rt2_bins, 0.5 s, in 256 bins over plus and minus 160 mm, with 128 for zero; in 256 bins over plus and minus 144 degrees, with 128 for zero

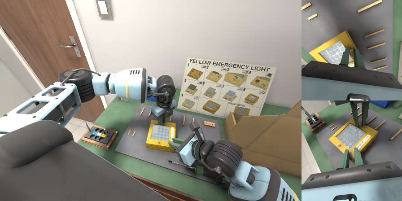R 406 73 954, 28 72 -63, 94 -35 0, 16. L 489 160 952, 1 1 -100, 91 -41 0, 15. Base. Camera 130 38 1416, 67 35 -66, 46 -89 0

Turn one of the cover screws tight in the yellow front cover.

0 128 128 128 128 128 128 218 128 128 128 128 128 102 255 128 128 128
